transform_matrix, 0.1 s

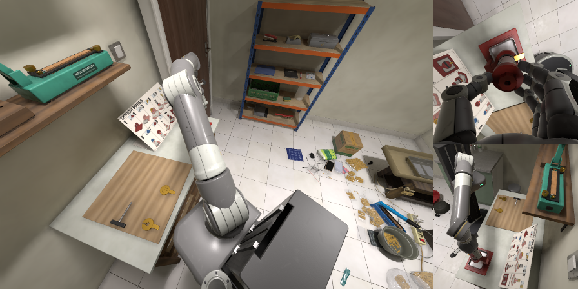R 657 -362 1013, 0 0 -100, -100 -2 0, 59, tips 0 -39 175, 30 32 177, 0 44 178, -30 31 177. Base. Camera -7 104 1627, 44 -43 -79, -71 -71 0
matrix: 0.022 -1.000 0.002 0.657 -1.000 -0.022 -0.001 -0.362 0.001 -0.002 -1.000 1.013; gripper: 0.059; thumb: 0.000 -0.039 0.175; index: 0.030 0.032 0.177; middle: 0.000 0.044 0.178; ring: -0.030 0.031 0.177
base: 0.000 0.000 0.000

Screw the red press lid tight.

matrix: -0.320 -0.947 0.002 0.657 -0.947 0.320 -0.001 -0.364 0.001 -0.002 -1.000 1.013; gripper: 0.045; thumb: 0.000 -0.025 0.172; index: 0.030 0.029 0.176; middle: 0.000 0.029 0.176; ring: -0.030 0.029 0.177
